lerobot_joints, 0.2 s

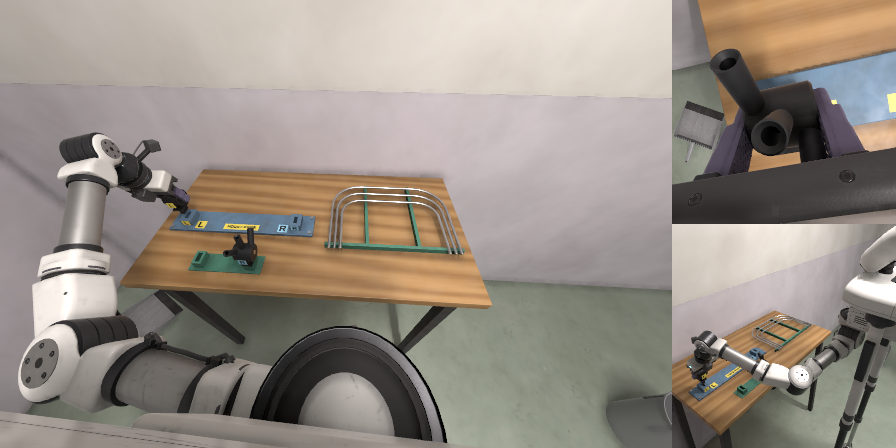R joints -89 81 66 73 99 86 18, 682 514 106, 42 1 -91, 4 -100 0, 48. Torso joints 561. Base. Camera 247 7 549, 65 6 -76, 9 -100 0
{"j1.pos": -88.8, "j2.pos": 80.8, "j3.pos": 66.2, "j4.pos": 72.7, "j5.pos": 98.7, "j6.pos": 85.7, "j7.pos": 17.6, "grip.pos": 43, "t1.pos": 561.2, "forward.pos": 0.0, "left.pos": 0.0, "turn_left.pos": 0.0}

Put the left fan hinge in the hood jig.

{"j1.pos": -89.0, "j2.pos": 79.4, "j3.pos": 66.7, "j4.pos": 73.1, "j5.pos": 99.7, "j6.pos": 84.9, "j7.pos": 17.9, "grip.pos": 27, "t1.pos": 561.7, "forward.pos": 0.0, "left.pos": 0.1, "turn_left.pos": 0.0}
